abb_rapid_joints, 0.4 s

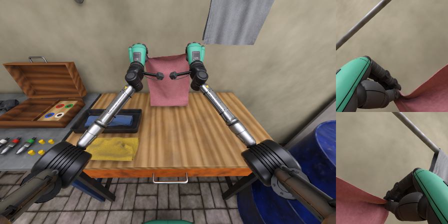R joints 57 14 -35 77 -56 -29 81, 770 -105 1160, 97 1 -26, 26 1 97, 0, tips 16 46 124, 23 53 126, 4 49 126, -13 47 121, -28 49 109. L joints 56 15 -35 78 -55 -29 81, 767 116 1156, 96 0 -27, -27 0 -96, 0, tips 17 -44 125, 23 -54 127, 7 -46 125, -13 -47 122, -28 -49 110. Torso joints 251. Base. Head 0 34. Camera 140 0 1311, 75 0 -66, 0 -100 0
T_ROB_R: MoveAbsJ [57.3,13.6,-35.2,76.7,-56.1,-28.9,81.3], vmax, fine, tool0;
T_ROB_R: g_MoveTo 0.0;
T_ROB_R: Set_thumb [15.9,45.9,123.7];
T_ROB_R: Set_index [23.3,52.8,126.3];
T_ROB_R: Set_middle [3.6,48.8,125.6];
T_ROB_R: Set_ring [-12.7,47.1,121.2];
T_ROB_R: Set_little [-28.0,48.6,109.4];
T_ROB_L: MoveAbsJ [56.4,15.2,-34.9,78.2,-54.7,-29.4,81.2], vmax, fine, tool0;
T_ROB_L: g_MoveTo 0.0;
T_ROB_L: Set_thumb [17.1,-44.1,124.7];
T_ROB_L: Set_index [23.3,-53.7,126.6];
T_ROB_L: Set_middle [7.0,-46.1,124.8];
T_ROB_L: Set_ring [-12.6,-46.6,121.8];
T_ROB_L: Set_little [-27.8,-49.2,109.5];
Set_torso [250.7];
Set_base [0.0,0.0,0.0];
Set_head [-0.1,34.5];

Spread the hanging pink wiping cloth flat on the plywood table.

T_ROB_R: MoveAbsJ [52.8,17.3,-36.1,86.4,-47.3,-33.5,73.4], vmax, fine, tool0;
T_ROB_R: Set_thumb [19.6,76.5,107.0];
T_ROB_R: Set_index [19.2,32.1,116.1];
T_ROB_R: Set_middle [4.9,38.2,119.9];
T_ROB_R: Set_little [-27.9,48.5,109.4];
T_ROB_L: MoveAbsJ [51.8,18.8,-35.8,87.8,-46.4,-34.2,73.8], vmax, fine, tool0;
T_ROB_L: Set_thumb [19.7,-77.6,106.8];
T_ROB_L: Set_index [18.9,-32.4,116.2];
T_ROB_L: Set_middle [4.7,-37.6,119.7];
T_ROB_L: Set_ring [-12.6,-46.5,121.8];
T_ROB_L: Set_little [-27.8,-49.1,109.5];
Set_base [-0.2,0.0,0.0];
